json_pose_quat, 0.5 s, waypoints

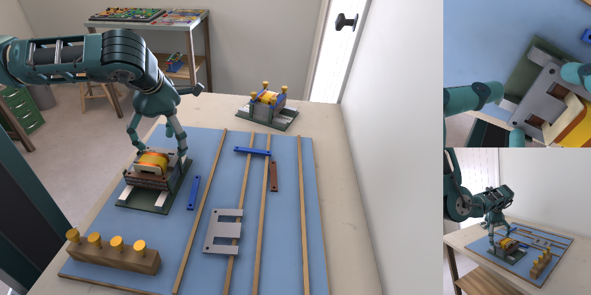R 401 146 76, -1 1 -100, 1 -100 -1, 74, tips 0 -24 147, 50 29 152, -48 28 153. Base. Camera 665 -288 455, -21 74 -64, 97 25 -3
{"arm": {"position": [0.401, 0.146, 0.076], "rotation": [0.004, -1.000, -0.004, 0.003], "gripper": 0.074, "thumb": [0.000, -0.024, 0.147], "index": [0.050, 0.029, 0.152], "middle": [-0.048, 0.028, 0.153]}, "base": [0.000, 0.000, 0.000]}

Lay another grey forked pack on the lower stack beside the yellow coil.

{"arm": {"rotation": [0.003, -1.000, -0.004, 0.003], "gripper": 0.097, "thumb": [0.000, -0.059, 0.153], "index": [0.052, 0.029, 0.152], "middle": [-0.051, 0.029, 0.153]}}
